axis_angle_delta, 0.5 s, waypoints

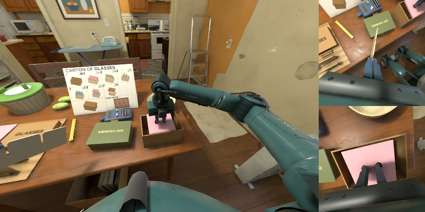R 461 -76 873, 7 0 -100, 3 -100 1, 20. L 305 355 1031, 31 -26 -92, -65 -76 0, 2. Base. Head -9 40. Camera 113 -14 1266, 76 -12 -64, -16 -99 0

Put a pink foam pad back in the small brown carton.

right position: 0.2 0.0 -5.1; rotation: -0.04 1.00 -0.02 4.2; gripper: 1.7
left position: 0.0 0.0 0.0; gripper: 0.0
base: 0.0 0.0 0.0
